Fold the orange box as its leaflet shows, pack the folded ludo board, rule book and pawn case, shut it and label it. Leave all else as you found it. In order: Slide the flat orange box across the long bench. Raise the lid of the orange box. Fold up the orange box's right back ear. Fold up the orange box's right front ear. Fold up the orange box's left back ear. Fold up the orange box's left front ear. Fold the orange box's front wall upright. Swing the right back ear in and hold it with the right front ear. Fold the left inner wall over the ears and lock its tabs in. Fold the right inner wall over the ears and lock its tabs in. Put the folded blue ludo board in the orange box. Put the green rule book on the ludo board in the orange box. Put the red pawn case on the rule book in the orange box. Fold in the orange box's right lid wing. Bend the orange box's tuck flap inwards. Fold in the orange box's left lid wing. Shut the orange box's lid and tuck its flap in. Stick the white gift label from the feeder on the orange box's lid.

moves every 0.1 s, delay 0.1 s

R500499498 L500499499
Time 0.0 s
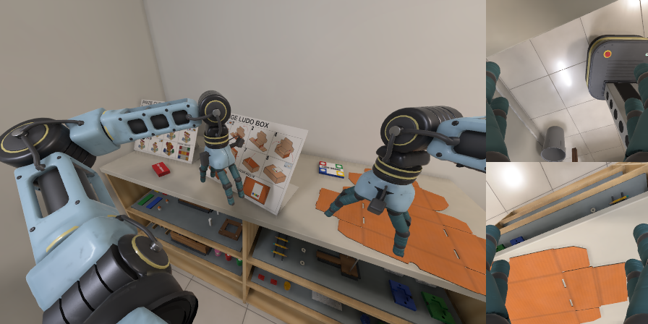C531 R568576310500600500430500571112t519434631i519566631m481566631r481434631e578517234 L485576343500600500570500429112t519566631i519434631m481434631r481566631e415534316 E545531

E490505
E465517
R500500499 E432533
E402548
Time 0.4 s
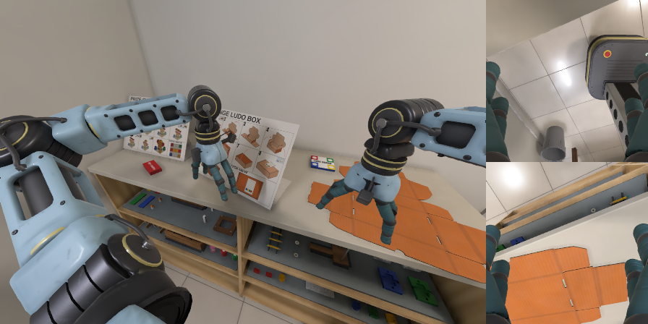C535 R557575318500600500422500562112t519434631i519566631m481566631r481434631e576516244 L471575341500600500578500438112t519566631i519434631m481434631r481566631e405532306 E538535

E385557
E385557
E403548
E436532
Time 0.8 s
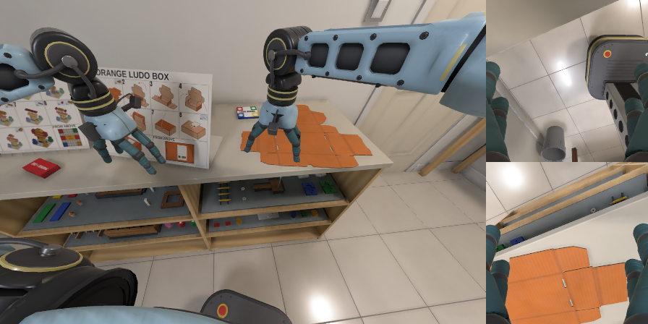C548 R510570337500600500402500519112t519434631i519566631m481566631r481434631e561511280 L423570317500600500598500481112t519566631i519434631m481434631r481566631e380528255 E511548

hold
hold
hold
hold
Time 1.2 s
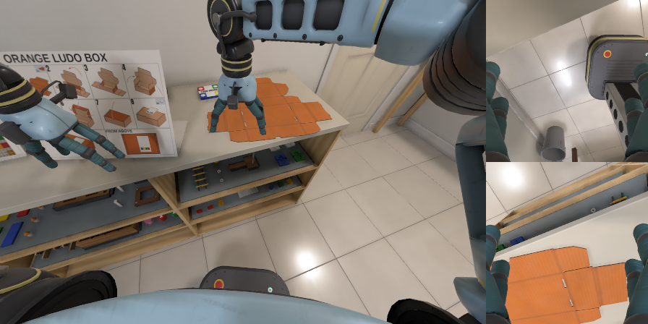C551 R498569338500600500400500508112t519434631i519566631m481566631r481434631e555510287 L414569308500600500600500492112t519566631i519434631m481434631r481566631e378527242 E504552

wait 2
R501494499t500503500i500497500m500497500r500503500 L501495498t500497500i500504500m500504500r500496500
R501490499t500512500i500488500m500488500r500512500 L501491498t500488500i500512500m500512500r500488500
R501491498t500512500 L501491498t500488500i500512500m500512500r500488500
R501495498t500511500i500489500m500489500r500511500 Lt500489500i500511500m500511500r500489500
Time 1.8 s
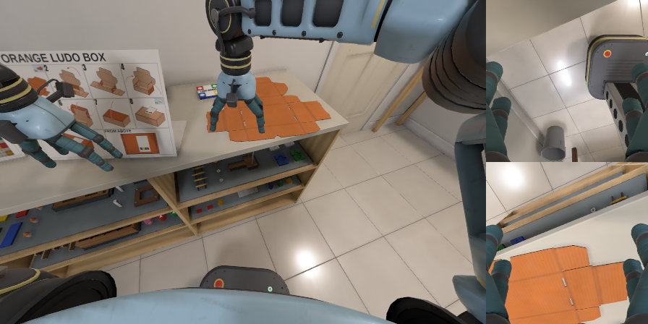C551 R498567338500600500400500508101t519442632i519559632m481559632r481441632e555510287 L414567308500600500600500492101t519558631i519441631m481441631r481559631e378526242 E504552

Rt500511499i500490499m500490499r500510499 Lt500489500i500511500m500511500r500489500
Rt500511500i500489500m500489500r500511500 Lt500489500i500511500m500511500r500489500
Rt500511500i500489500m500489500r500511500 L501499499t500489500i500511500m500511500r500489500
Rt500512500i500488500m500488500r500512500 Lt500489500i500511500m500511500r500489500
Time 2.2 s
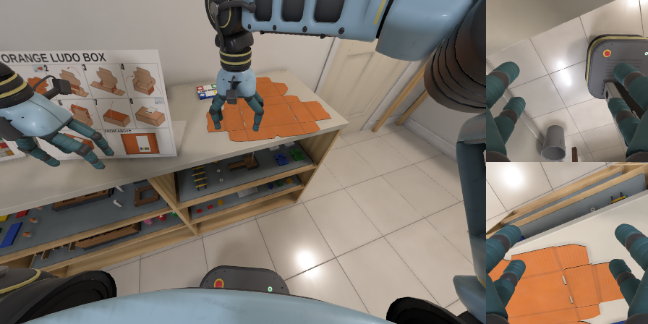C551 R498567338500600500400500508075t519456631i519546631m481546631r481454631e555509287 L414567308500600500600500492074t519544631i519454631m481454631r481546631e379526242 E504552

Rt500512500i500489500m500489500r500511500 L501499499t500489500i500511500m500511500r500489500
Rt500512500i500489500m500489500r500511500 Lt500488500i500511500m500511500r500489500
R502499498t500512500i500488500m500488500r500512500 Lt500488500i500512500m500512500r500488500
Rt500512500i500488500m500488500r500512500 Lt500487500i500512500m500512500r500488500
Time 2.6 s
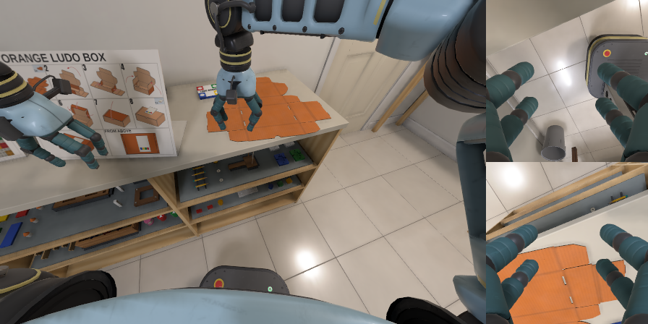C551 R498567338500600500400500508047t519471631i519533631m481533631r481467631e555509287 L414567308500600500600500492047t519530631i519467632m481467632r481533632e379526242 E504552

Rt500511500i500487500m500487500r500513500 Lt500488500i500513500m500513500r500487500
Rt500506500i500488500m500488500r500512500 Lt500494499i500512499m500512499r500488499
R501499499t500504500i500494500m500494500r500506500 Lt500496499i500506499m500506499r500494499
Rt500503499i500497499m500497499r500503499 Lt500497499i500503499m500503499r500497499
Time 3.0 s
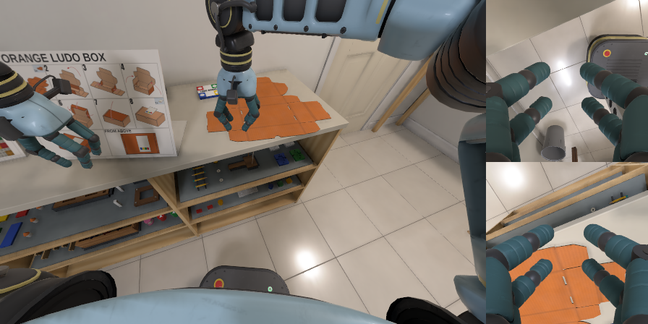C551 R498567338500600500400500508021t519482631i519519632m481519632r481481632e555509287 L414567308500600500600500492021t519518631i519481631m481481631r481519631e379526242 E504552

Rt500507498i500492497m500492497r500508497 Lt500493498i500508497m500508497r500492497
R501498499t500501500i500498500m500498500r500502500 L501498499t500498500i500505499m500505499r500495499
R501495499t500498501e499496500 L501494499t500495499i500511497m500511497r500489497e500496501
R501490499t500497501e499490500 L501489499t500501501i500500501m500500501r500500501e500490501
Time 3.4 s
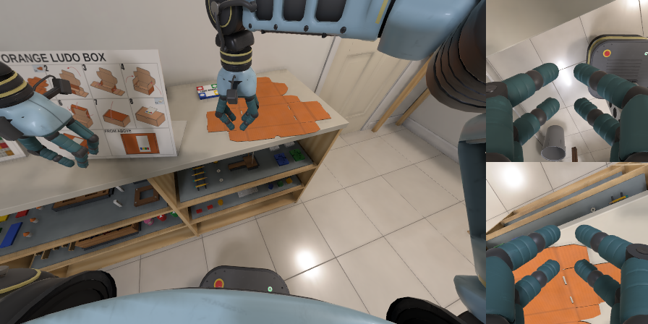C551 R498566338500600500400500508013t519486630i519515630m481515630r481485630e555509286 L414566308500600500600500492010t519513630i519487629m481487629r481513629e379526242 E504552

R501484499e499484501 L501483499t500503501i500496502m500496502r500504502e500483500
R501478498e499479501 L501478499e500478500
R501472498e499476500 L501472499e500474501
R501468499e499474500 L501469499e501473501
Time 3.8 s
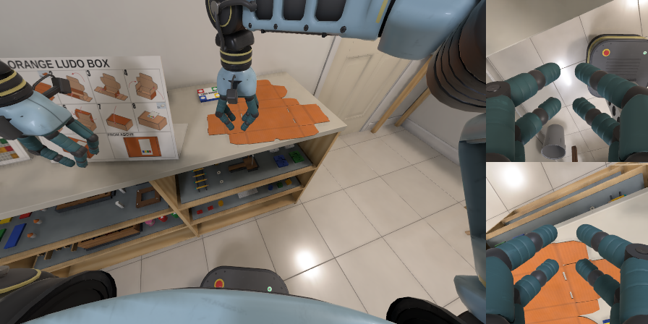C551 R498566338500600500400500508016t519484631i519516631m481516631r481484631e555508286 L414566308500600500600500492014t519515631i519485631m481485631r481515631e379525242 E504552

R501468499e498474500 L501469498e501472501
R501471499e499475500 L501471498e500473500
R501473499e499475500 L501473499e500474501
R501474499e499475501 L501473499e500474501
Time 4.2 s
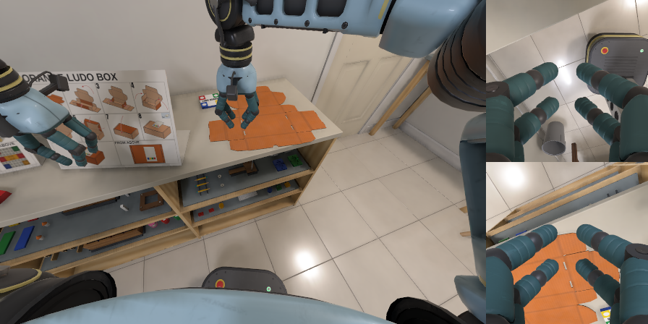C551 R498565338500600500400500508016t519484631i519516631m481516631r481484631e555508286 L414565308500600500600500492015t519516631i519484631m481484631r481516631e379524242 E504552

R501473499e499474501 L501473499e500474501
R501474499e499474501 L501474499e500474500
R501473499e499474501 L501473499e500474500
R501473499e499474501 L501472499e500473500
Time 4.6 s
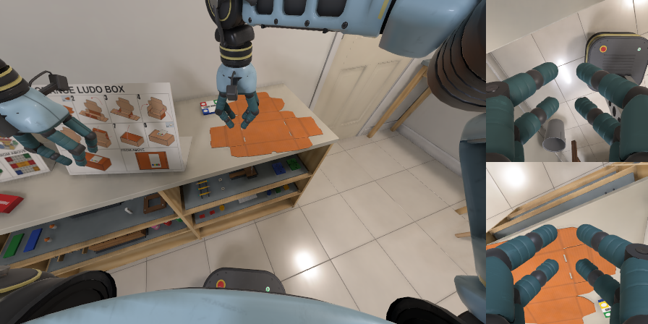C551 R498565338500600500400500508016t519484631i519516631m481516631r481484631e555508286 L414565308500600500600500492015t519516631i519484631m481484631r481516631e379524242 E504552

R501472499e499474501 L501471499e500473500
R501472498e499474500 L501472498e500473500
R501474498e499475500 L501474498e500474500
R501474498e499475500 L501474498e500475500
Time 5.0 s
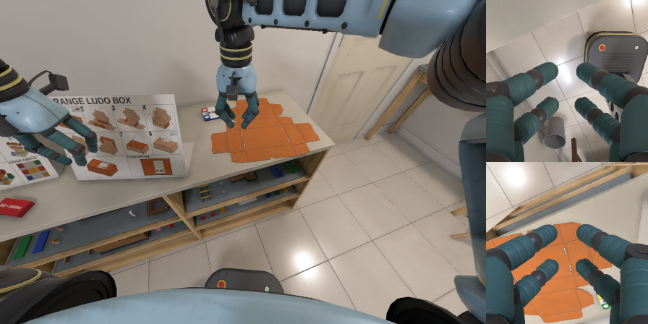C551 R498565338500600500400500508016t519484631i519516631m481516631r481484631e555509286 L414565308500600500600500492015t519516631i519484631m481484631r481516631e379525242 E504552

R501475499e499476501 L501474499e500475501
R501475499e499476501 L501475499e500475501
R501475499e499476501 L501475499e500475501
R501475499e499475501 L501475499e500475501
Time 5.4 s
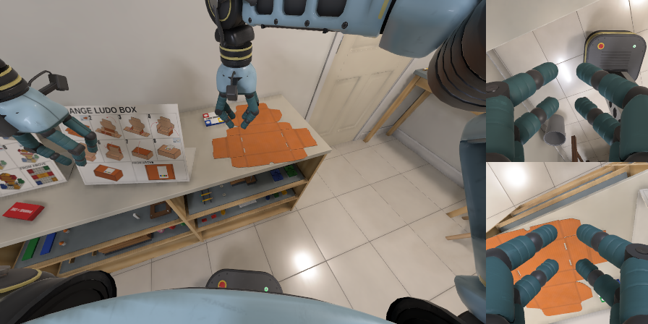C551 R498565338500600500400500508016t519484631i519516631m481516631r481484631e555508286 L414565308500600500600500492015t519516631i519484631m481484631r481516631e379524242 E504552

R501473499e499474501 L501472499e500474501
R501473498e499474501 L501473498e500473500
R501475498e500475501 L501475498e500474500
R501481498e500477501 L501481498e499478500
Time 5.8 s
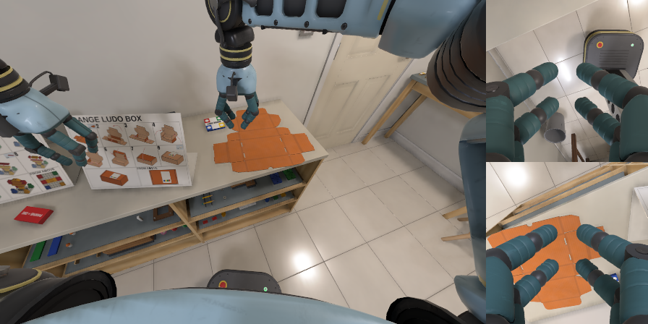C551 R498565338500600500400500508016t519484631i519516631m481516631r481484631e555508286 L414565308500600500600500492015t519516631i519484631m481484631r481516631e379524242 E504552

R502487499e500484501 L501487499e499485501
L501493499
hold
R501498499
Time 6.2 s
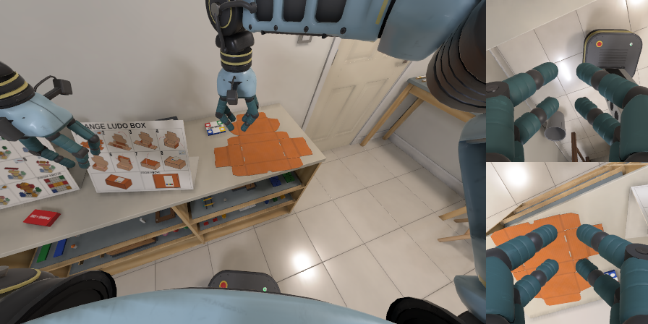C551 R498567338500600500400500508016t519484631i519516631m481516631r481484631e555509287 L414567308500600500600500492015t519516631i519484631m481484631r481516631e379526242 E504552

hold
hold
hold
hold
B501498501
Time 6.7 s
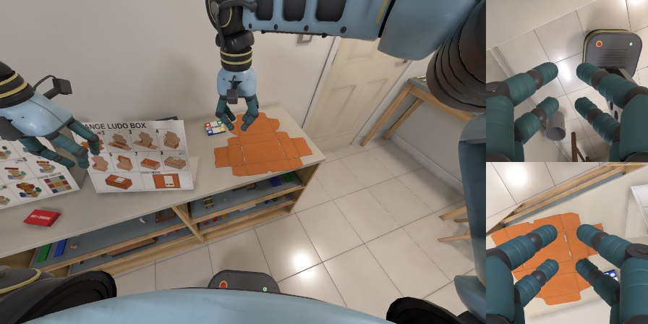C551 R498567338500600500400500508016t519484631i519516631m481516631r481484631e555509286 L414567308500600500600500492015t519516631i519484631m481484631r481516631e379526242 E504552

B504492505
B508483510
B512475514
B517468518
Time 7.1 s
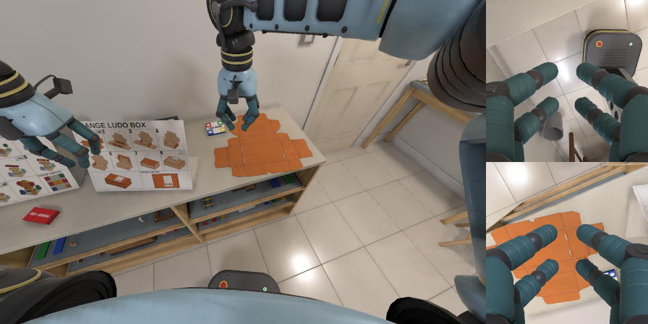C551 R499567338500600500400500508016t519484631i519516631m481516631r481484631e557509287 L415567308500600500600500492015t519516631i519484631m481484631r481516631e380526243 E504552

B520461522
B523454526
B526449529
B529446532
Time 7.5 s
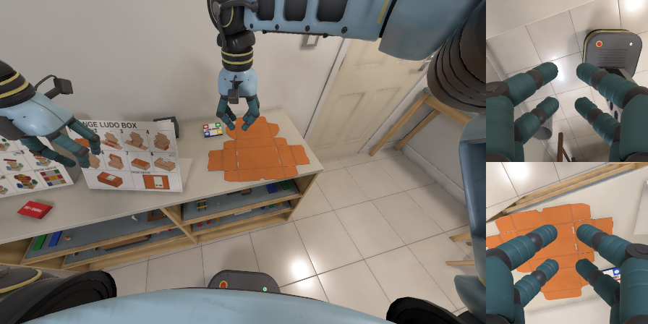C551 R499567338500600500400500508016t519484631i519516631m481516631r481484631e556509287 L414567308500600500600500492015t519516631i519484631m481484631r481516631e379526243 E504552

B530443534
B531440535
B532439535
B532439535
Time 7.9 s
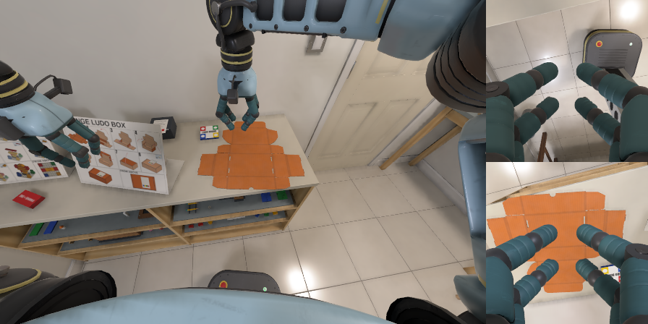C551 R498567338500600500400500508016t519484631i519516631m481516631r481484631e555509287 L414567308500600500600500492015t519516631i519484631m481484631r481516631e379526243 E504552

B531441535
B530443533
B528446531
B525450529
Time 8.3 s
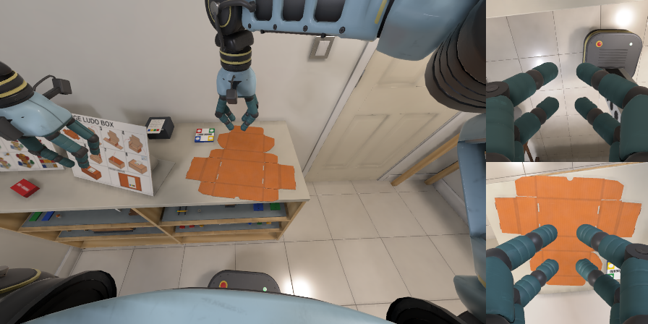C551 R498567338500600500400500508016t519484631i519516631m481516631r481484631e555509286 L414567308500600500600500492015t519516631i519484631m481484631r481516631e378526242 E504552

B523456526
B520462522
B516469518
B511477514
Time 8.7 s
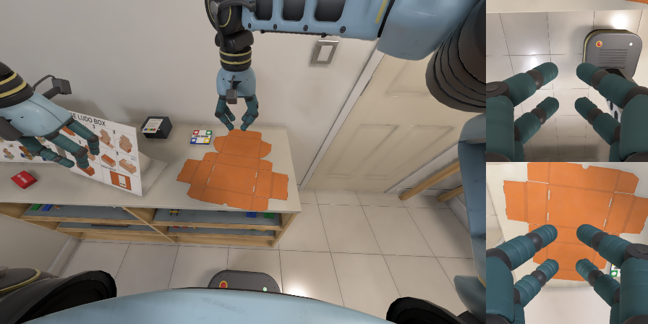C552 R498567338500600500400500508016t519484631i519516631m481516631r481484631e554509286 L414566308500600500600500492015t519516631i519484631m481484631r481516631e377526242 E504552

B508485509
R498499497 B504492504
hold
hold
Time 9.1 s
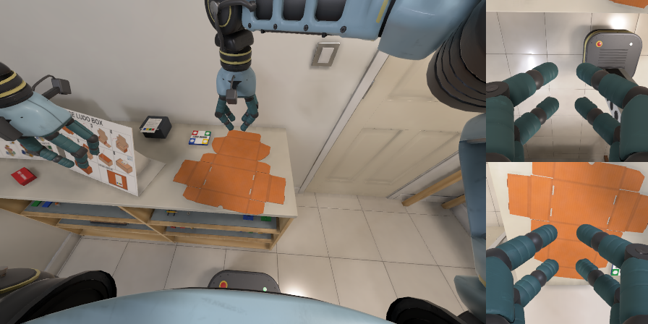C551 R498567337500600500400500508016t519484631i519516631m481516631r481484631e555509286 L414566308500600500600500492015t519516631i519484631m481484631r481516631e378526242 E504552

hold
hold
hold
hold
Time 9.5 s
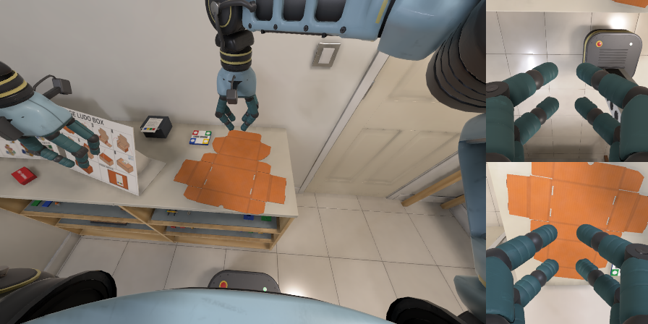C551 R498567338500600500400500508016t519484631i519516631m481516631r481484631e556509286 L414567308500600500600500492015t519516631i519484631m481484631r481516631e379526242 E504552

hold
hold
hold
R500501498500500501500
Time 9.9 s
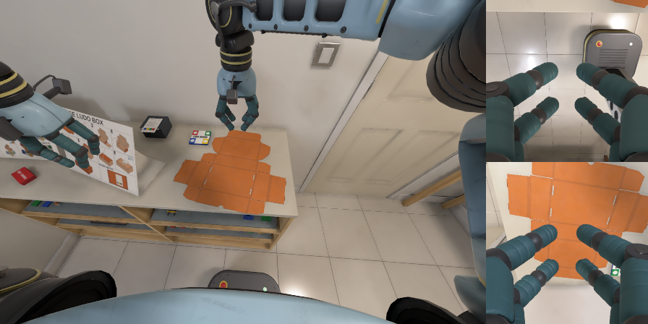C551 R498567338500600500400500508016t519484631i519516631m481516631r481484631e555509286 L414567308500600500600500492015t519516631i519484631m481484631r481516631e379526242 E504552

R494505496498498505500
R484511492495495511500
R471516487492493518500
R458520482489491527500
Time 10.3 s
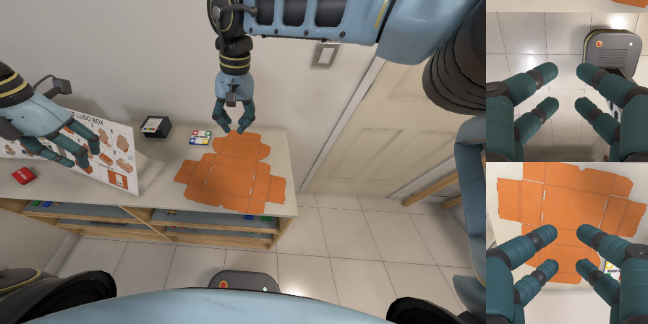C551 R493570336490599495401490503016t519484631i519516631m481516631r481484631e557512289 L414567308500600500600500492015t519516631i519484631m481484631r481516631e379526242 E504552

R447518477486491535500
R440511474484492544500
R436499475483496551500e521548522
R439486481482503557500e525556520
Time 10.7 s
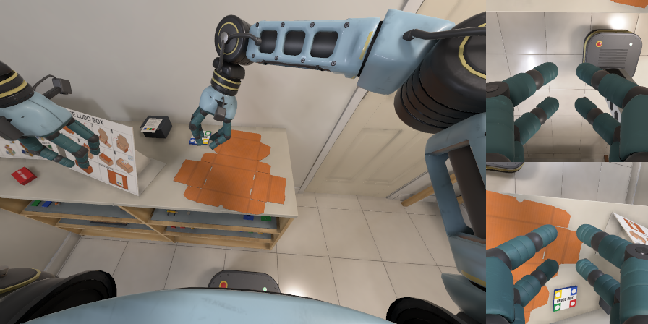C551 R472574327448582476416446500016t519484631i519516631m481516631r481484631e563525296 L414567308500600500600500492015t519516631i519484631m481484631r481516631e379526242 E504552

R448472495481512560500e529565516
R464462515480522560500e531573511
R486461539478532557500e531581504
R512472563476542551500e533586494
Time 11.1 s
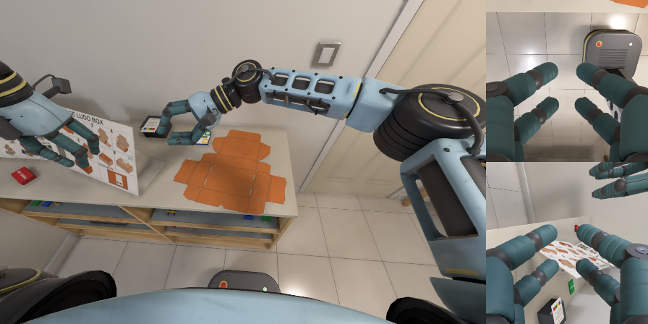C551 R455562330405524480471408528016t519484631i519516631m481516631r481484631e572546300 L414566308500600500600500492015t519516631i519484631m481484631r481516631e379526242 E504552

R540493581473550542500e535587483
R566524591469555531500e534586472
R588558587465557519500e533582462
R604591574459555508500
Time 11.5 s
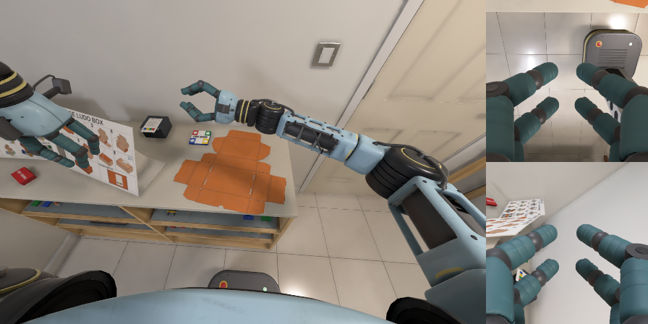C551 R473565361409486539535424555016t519484631i519516631m481516631r481484631e584574292 L414566308500600500600500492015t519516631i519484631m481484631r481516631e378526242 E504552

R619614552452552499500e533565444
R628618528445548497500e534550442
R630606503442544498500e535532445
R624586482444540500500e534518452
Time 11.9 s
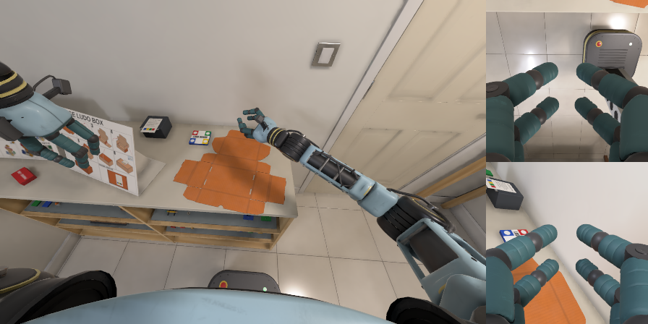C551 R510599375440518578566455561016t519484631i519516631m481516631r481484631e593590278 L414567308500600500600500492015t519516631i519484631m481484631r481516631e378526242 E504552

R612568465448536501500e531507458
R597552454454532501500e528501463
R583539448459528500500e524496469
R569527448465524498500e520494475
